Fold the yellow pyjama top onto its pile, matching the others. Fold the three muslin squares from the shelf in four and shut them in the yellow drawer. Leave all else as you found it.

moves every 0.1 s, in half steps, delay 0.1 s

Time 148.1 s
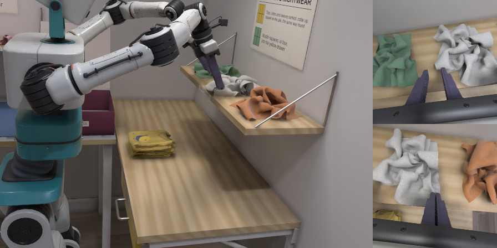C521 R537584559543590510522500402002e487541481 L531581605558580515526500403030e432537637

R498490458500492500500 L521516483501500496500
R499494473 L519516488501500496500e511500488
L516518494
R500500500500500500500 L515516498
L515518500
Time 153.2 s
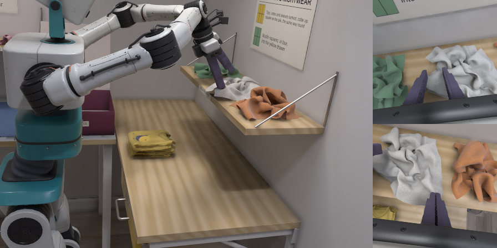C521 R537583552543589512526501403002e487541474 L548577603564575517526500403040e440537628

L458502493499500506500
L452502494498500508500
L447504490498500508500
L445508490499500506500
L465506493499500504500
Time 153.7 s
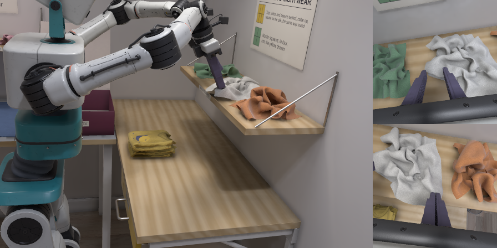C521 R537583552543589512526501403002e488541474 L535578600560578516526500403043e434535633

L488502499
hold
hold
hold
L505510505500512498497
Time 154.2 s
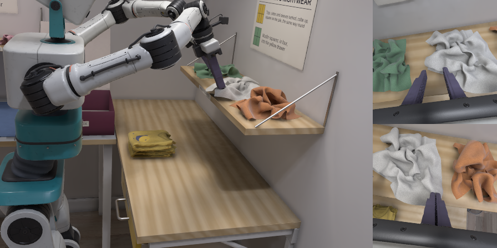C521 R537583552543589512526501403002e487541474 L533578600559579516526500403043e433535634

L512518511500526494500
L515522514500532492500
L513520512500532494494
L513518507500532494500
L514516508500532494497
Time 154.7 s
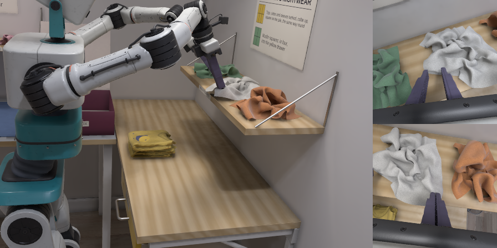C521 R537583552543589512526501403002e487541474 L537583603566575499498500400033e429544643

L514516508500532494500
L513516505500530494500e489526520
L512514503499520496500
L510512501
L511510499
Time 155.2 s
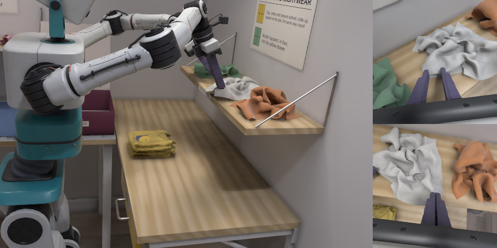C521 R537583552543589512526500403002e488541474 L540587604567572484477500403030e428550647

L511512497
L512512495
L512508495
L507504498
L502500499
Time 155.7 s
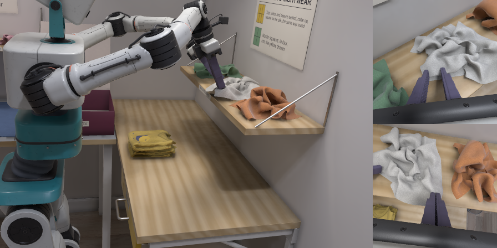C521 R537583552543589512526501403002e488541474 L543590603567572485477500403030e430550646

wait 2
L500500500
L500504500
L500508500
hold
L500506500
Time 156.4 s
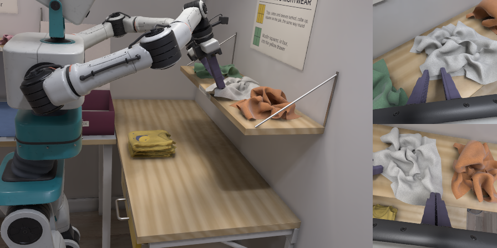C521 R537583552543589512526500403002e487541474 L543591603567572485478500403030e430551646

L500506500
hold
L500506500
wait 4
L496506501
L494506500
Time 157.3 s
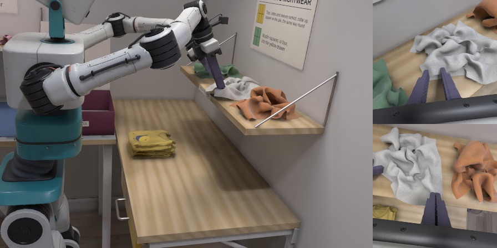C521 R537583552543589512526501403002e488541474 L543591603568572484478500403030e430551646

L489506501
L485506500
L484506500
L481506501
L481506501
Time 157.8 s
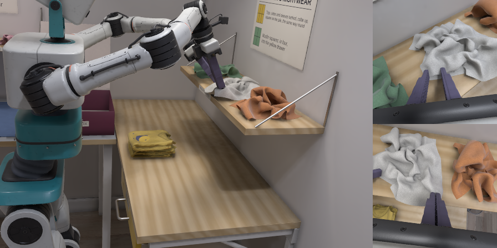C521 R537583552543589512526501403002e488541474 L539591603568572484478500403030e427551648

L481506501
L481506501
L483506502
L487506501
L490506499
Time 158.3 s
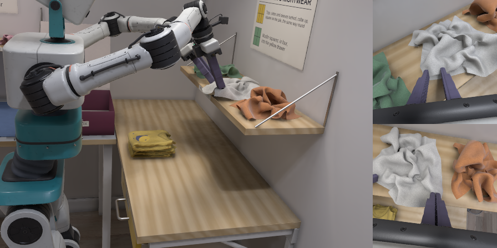C521 R537583552543589512526501403002e488541474 L535591603568572484478500403030e424551650

hold
hold
hold
R500496502 L497490503
R497492503 L495474505500500502504
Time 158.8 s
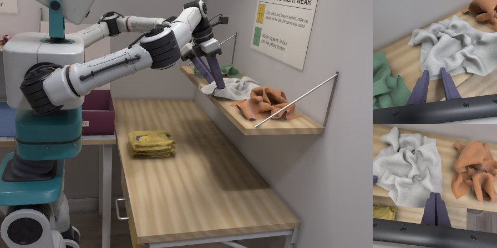C521 R537582552543589512526501403002e487541474 L534590603567572485478500403030e423551650

R497486503 L495464505
R495480505 L490466508500500500508
R490474508501500496500 L479470517500496502500
R485466511501500494500 L465472530499494506510
R476458512501500494500 L450472543498492508500
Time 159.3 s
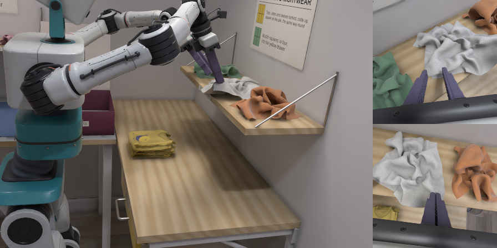C521 R535576554545588513526501403002e486538476 L529582607566573485480499402042e419549651

R470452513501500494500 L436474556498492508504
R465448514500500494500 L426478562498492508500e436498525
R464448513500500494500 L422482561498492510504e436504523
R463458509501500494500 L425486549498492510500e443510520
R464466503501500494500 L433492536498494510500
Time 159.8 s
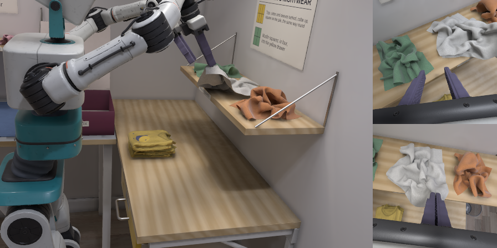C521 R525563557550585513526500403002e481531478 L509576622562578489488495401050e403550658

R466476495 L440498524495494511500
R465484493 L447502515493494513500
R465486491500500498500 L450508510491494512500
R463488491 L451512506491494512500
R459490491 L451516504491496512500
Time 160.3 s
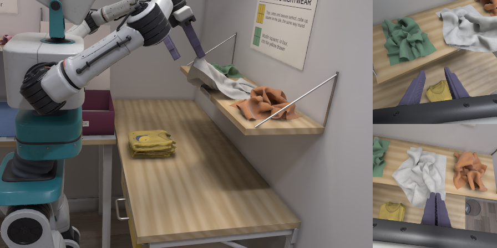C521 R517558555553584514526500403002e479528476 L496576626556582487494488401050e396553660

R457490489500500500500 L453518505489496512500
R458492487500500498500 L452524500489494512500
R455494489 L453528498491494512500
R454494488 L456534495491496512500
R456496487500500500500e481480485 L460534494491496510500
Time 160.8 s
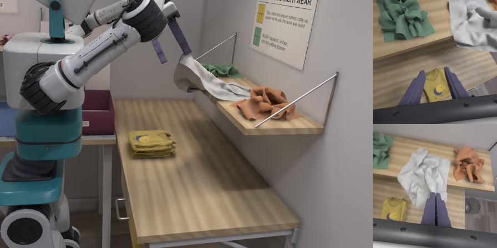C521 R503556552554583514526500403002e477524472 L482584626547586480501477403050e387559662

R471500491e483482487 L474522495494496507500
hold
hold
hold
hold
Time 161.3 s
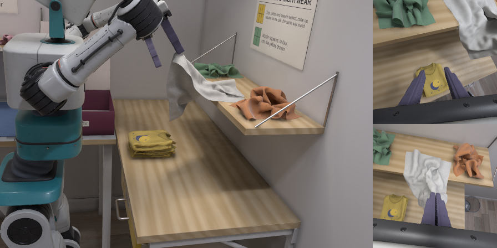C521 R500556551554583515526500403002e474522470 L478586626545587479503475403050e384561662

L500500500
hold
R500500502
hold
hold
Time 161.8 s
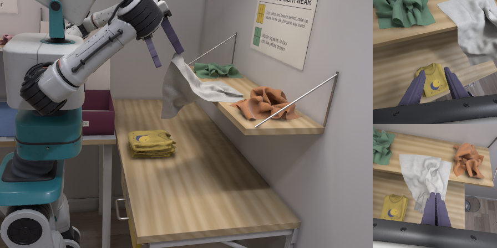C521 R500556551554583515526500403002e474522470 L478586626545587479503475403050e385561662

hold
hold
hold
hold
E500506
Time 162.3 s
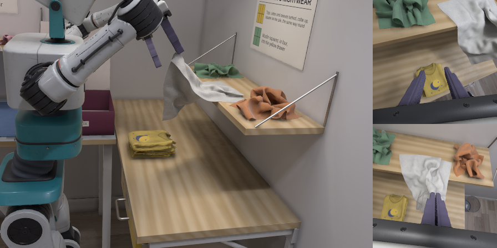C521 R500556551554583515526500403002e474522470 L478586626545587479503475403050e385561662

E500527
E500553
E500569
E500563
hold
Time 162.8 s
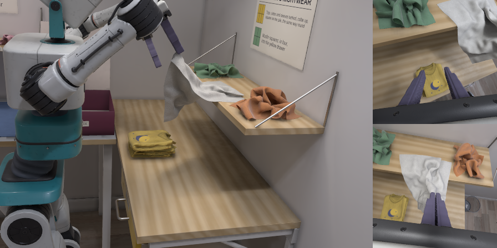C521 R500556551554583515526500403002e474522470 L478586626545587479503475403050e385561662

hold
hold
hold
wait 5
R504500501 L504500501 B498500500
R510500502 L510500502 B496500500
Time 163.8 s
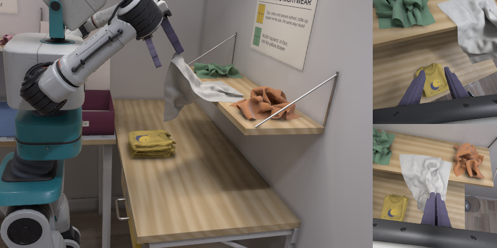C521 R500556551554583515526500403002e474522470 L478586626545587479503475403050e385561662

R512500503 L514500503 B493500500
R515498504 L517500504 B491500500
R521498505 L519500505e511484497 B489500500
R525500506 L523500506e513486497 B487500500
R527500507 L527498507 B486500500
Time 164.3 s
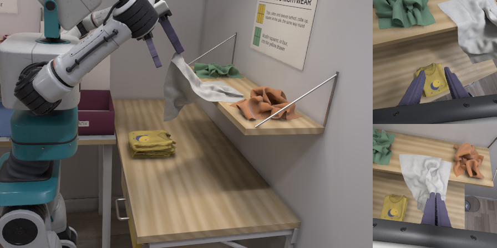C521 R500556551554583514526500404002e471522470 L479587626544587479503475403050e383559661

R527500507 L527500507 B485500500
R529500507 L529500507 B485500500
R529500507500500498500 L529500507 B485500500
R527500507 L527500507 B486500500
R525500506 L525500506 B487500500
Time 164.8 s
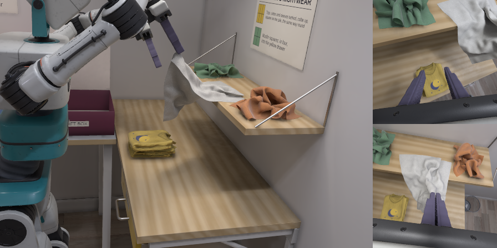C521 R500556551554583514526500403002e465524470 L478587626545587479503475403050e381556658

R521500505 L523500506 B488500500
R519500505 L520500503 B490500500
R515500504 L514500503 B492500500
R512500503 L510500502 B494500500
R506500501 L508500502
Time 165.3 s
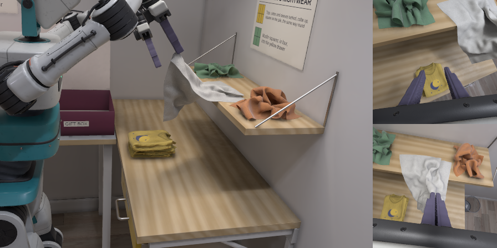C521 R499556551554583515526500403002e459525470 L478587625545587479503475403050e380555656

hold
hold
hold
hold
hold
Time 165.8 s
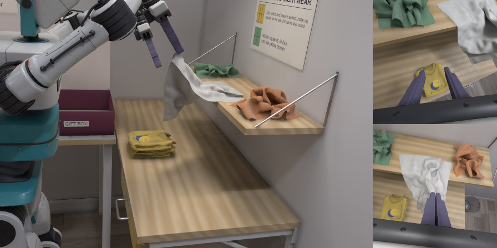C521 R500556551554583515526500403002e459525470 L479587625545587479503475403050e380555655

hold
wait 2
L498504493493488502500
L495508488486476505503
L493510486482470506500
L493510486482470508500
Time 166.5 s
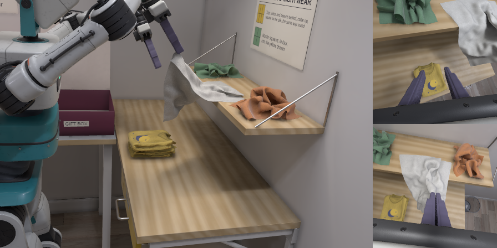C521 R499556551554583515526500403002e459525470 L478588624545586479515469406050e379556656

L493510486482472508500
L496510484484472506500
L496510484484472506500
L494510482482472506500
L494512484482472506500
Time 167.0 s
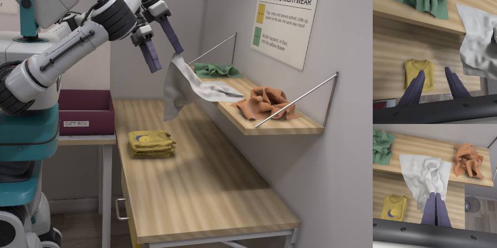C521 R499556551554583515526500403002e459525470 L476590620546586477542456420053e377557656

L496512483483472508500
L496510483483472508503
L496510483482472506500
L498510483482470506500
L498510483482470506500e496496499
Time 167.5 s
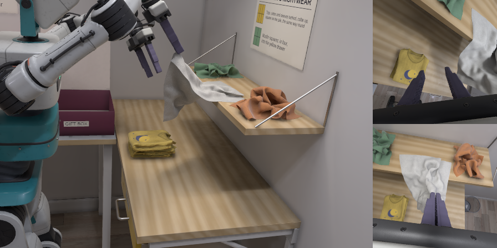C521 R500556551554583515526500403002e459525470 L475593615547585476562448440056e376558657

L499512481484472506500
L497510481484472506500
L499510481482472506500
L499510481482472506503
L499512479482472508500
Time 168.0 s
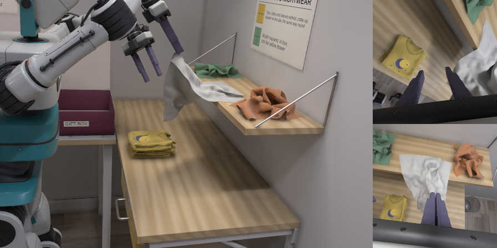C521 R499556551554583515526500403002e459525470 L475596610550583476579445472056e375558657

L501512480482472508500
L501512482484472506500
L501512482484472506504
L503512480482472506500
L503510480482470506500
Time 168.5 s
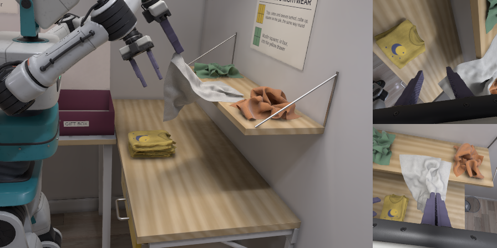C521 R499556551554583515526500403002e459525470 L475599605551583476585448500060e376558657

L503510480483472502500
L503512480482474497500e492498500
L504512478481476495500e489502501
L504510478481476495500
L505512479481474495500
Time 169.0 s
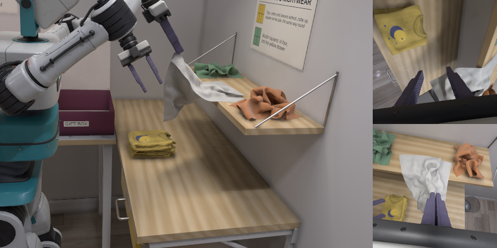C521 R499556551554583515526500403002e459525470 L476603599558578475580451533060e375559657

L505512479481474495500
L504512476483474496500
L504512476483474496500
L506512477481474495500
L506512477481474495500
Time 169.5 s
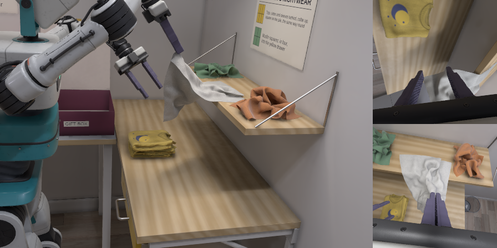C521 R499556551554583515526500403002e459525470 L478606592567571478566456560060e376560657

L505514474481474495500
L505512472481474495500
L507512473481474495500
L506512475481474495500
L506514475481474495500e539498492
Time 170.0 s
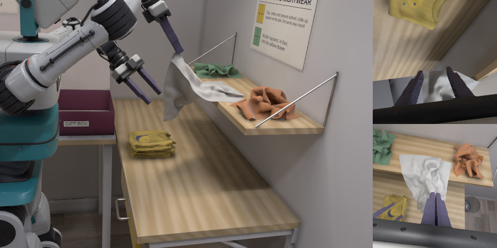C521 R499556551554583515526500403002e459525470 L479610585575564484547466581060e384561656

L507512473481474495500
L507512471481474495500
L507514471480474497500
L507514471481474495500
L507514471483474496500
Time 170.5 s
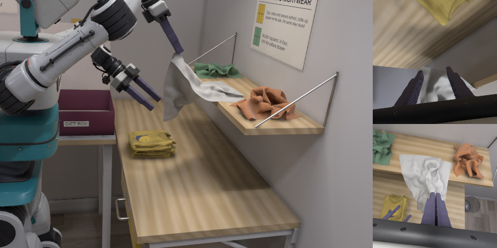C521 R499556551554583515526500403002e459525470 L481613578581558492524480595060e400563651

L507512471483474496500
L509512471481474495500
L509514471481474495500e565518457
L507514473483476496500
L504508483490486498500
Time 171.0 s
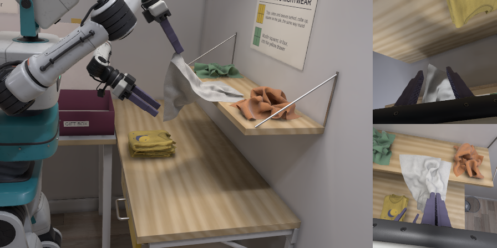C521 R499556551554583515526500403002e459525470 L484617570584554502499497600060e418568640

L501502494496496499500
L500500500
hold
hold
L515508500
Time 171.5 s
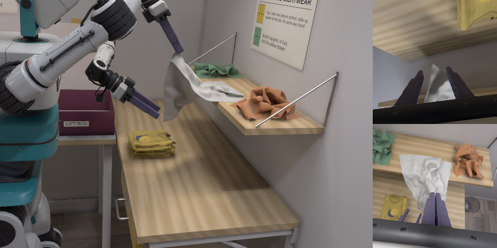C521 R499556551554583515526500403002e459525470 L484617568585553504495500600060e419569639

L527516501500500500497
L529520501
L527518501
L525514500
L523512500500500500487
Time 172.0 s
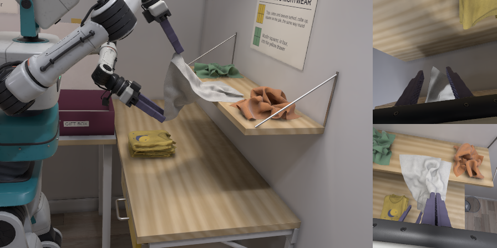C521 R499556551554583515526500403002e459525470 L490621569585553504495500600057e420571638

L518512501
L515510500e506498493
L508506500
hold
hold
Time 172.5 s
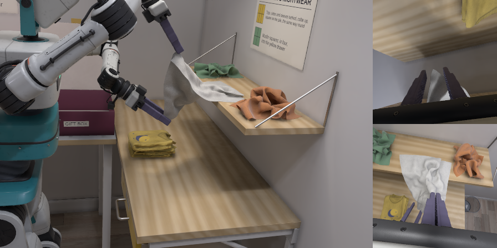C521 R499556551554583515526500403002e459525470 L495624569585553504495500600044e421572637

L500498500500500500488
hold
hold
hold
L500500500500500500488
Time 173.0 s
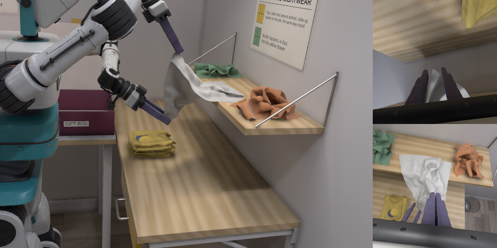C521 R499556551554583515526500403002e459525470 L495624569585553504495500600032e421572637

hold
L500500500500500500490
hold
hold
hold
L500500500500500500495
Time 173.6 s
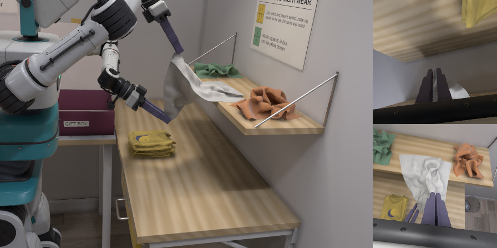C521 R499556551554583515526500403002e459525470 L495624569585553504495500600010e421572637

L500500500500500500495
hold
hold
hold
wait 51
R498504493500500502500 L492490506507506506500
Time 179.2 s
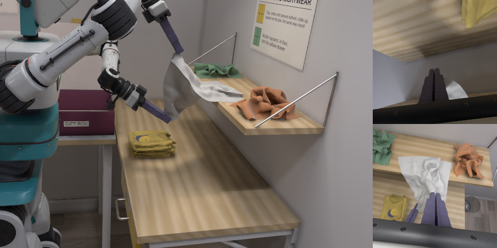C521 R499556551554583515526500403002e459525470 L495624569585553504495500600002e421572637

R493508488499500504500 L484480514513510512500
R490510483499500504500 L479474517517512515500
R488508481499500504500 L480476515519514515500
R488508481499500504500 L480474513516514517500
R488508481499500504500 L478472513516512517500
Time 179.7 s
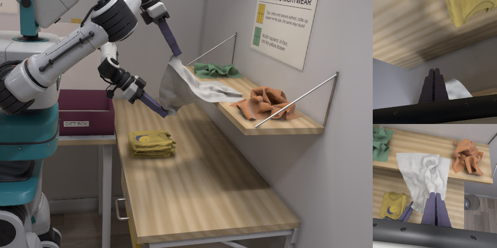C521 R498557548552584514526500404002e460526467 L491619572579561504505488599002e417564640

R487510480499500504500 L478470513517512515500
R487508478499500504500 L477470511517512515500
R486508476499500506500 L477468511516512517500
R486508476 L477468511516514517500e480458499
R486506474499502506500 L475466508516518517500
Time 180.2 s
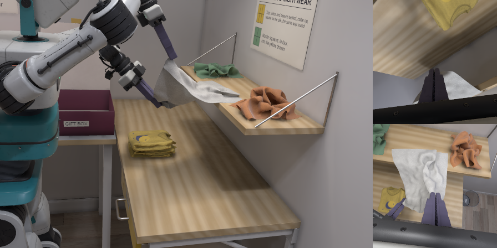C521 R494560541549586513526500403002e461527460 L484610575569572505521474594002e411551642

R483506471496502507500 L473464508516522519500
R482506466498500508500 L471460507517524521500
R480506464498500508500 L469458507517526521500
R481506462498500508500 L468458504515526520500
R478506463498500508500e490494466 L468458502515524520500
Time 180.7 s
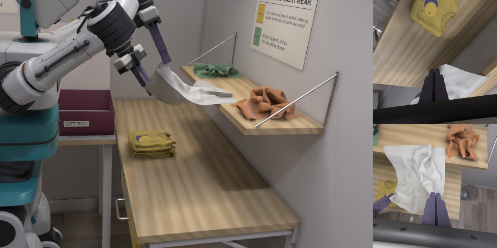C521 R490562533544589512526500403002e461528455 L477600577557582504543466584002e406545642

R478506463496500507500e482486464 L468458502517524521500
R478506463498500508500e484492467 L467458500518526519500
R477506467498500508500 L467460500516526519500
R474506471498500508500 L468462498515524520500
R474508475498500508500 L468464496512522518500
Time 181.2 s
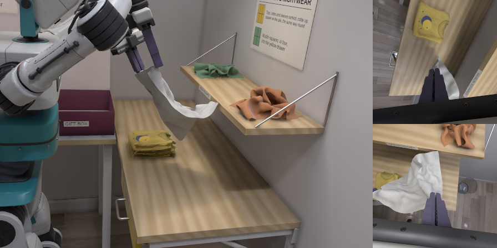C521 R483563522537592510526500403002e458527445 L467588577540591505570466563002e405537639

R474508475499500506500 L469466494507520514500
R473508477499500506500 L470468494505520514500
R473508478497500505500e487492480 L470468494504518516500
R473508478497500505500e479484478 L469470494504518516500
R470506480499500506500e483492479 L467470493503520513500
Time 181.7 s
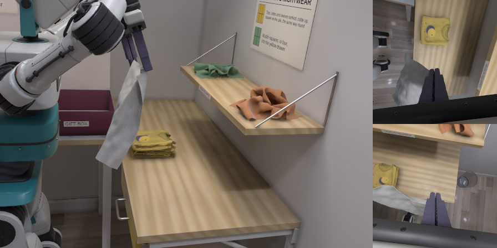C521 R476565516533594509526500403002e456528440 L459579576529596504584473548002e405534637

R470508480498500508500e490500483 L467472492503520513500
R470508482498500508500 L469474492505518514500e500482485
R470508482499500506500 L469474492505518514500e494474484
R471508484499500506500 L469476492505518514500e489472485
R482506491 L481486495502512509500e492482490
